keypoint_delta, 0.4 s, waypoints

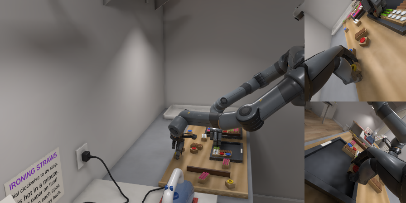R 344 670 1526, -8 97 -23, -25 -24 -94, 27, tips 17 24 123, 25 68 125, 6 68 124, -14 43 56. L 118 677 1430, -13 99 2, -20 0 -98, 41, tips 17 -18 124, 26 -76 125, 6 -76 125, -13 -40 66. Base. Camera 709, -1 26 97, 100 3 0

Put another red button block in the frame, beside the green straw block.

R499500500502501505500499497t500497500i500503500m500503500r500500500 L500500500503500516497499486t500492500i500509500m500509500r500500501 B500500500
